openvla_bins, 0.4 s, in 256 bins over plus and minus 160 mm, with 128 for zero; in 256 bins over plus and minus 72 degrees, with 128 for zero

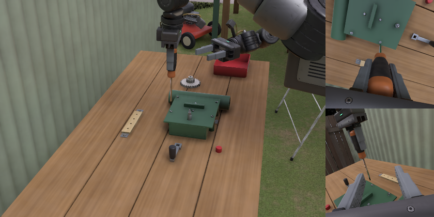R 146 -190 1410, -84 28 -47, -55 -41 73, 54. L 26 -139 1256, -2 87 50, -16 49 -86, 29. Base. Camera 721, -1 -87 -49

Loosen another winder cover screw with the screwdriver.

128 128 128 128 128 128 126 128 139 136 128 128 128 1 128 128 128
